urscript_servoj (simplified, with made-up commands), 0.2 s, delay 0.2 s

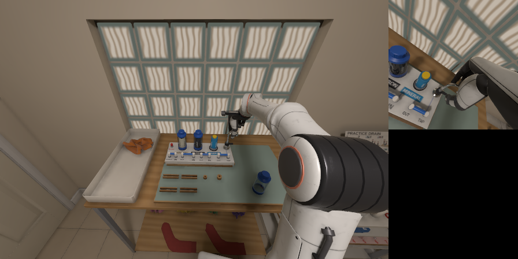R joints -4 15 92 -5 42 -20, 726 77 192, 1 -1 -100, 99 17 1, 22, tips 21 37 176, 22 97 178, 9 63 114, -14 57 94, -30 56 84. Torso joints 493. Base. Camera 29 174 696, 80 16 -58, 19 -98 0
servoj([-0.0656, 0.2640, 1.6004, -0.0925, 0.7257, -0.3519])
rq_move(215)
set_thumb([0.021, 0.037, 0.176])
set_index([0.022, 0.097, 0.178])
set_middle([0.009, 0.063, 0.114])
set_ring([-0.014, 0.057, 0.094])
set_little([-0.030, 0.056, 0.084])
set_torso([0.493])
set_base([0.000, 0.000, 0.0000])

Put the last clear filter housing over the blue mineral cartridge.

servoj([-0.0124, 0.1249, 1.6358, -0.0904, 0.8629, -0.4539])
rq_move(211)
set_thumb([0.021, 0.035, 0.176])
set_index([0.022, 0.098, 0.178])
set_middle([0.009, 0.064, 0.109])
set_ring([-0.014, 0.057, 0.093])
set_torso([0.494])
set_base([0.000, 0.000, -0.0003])
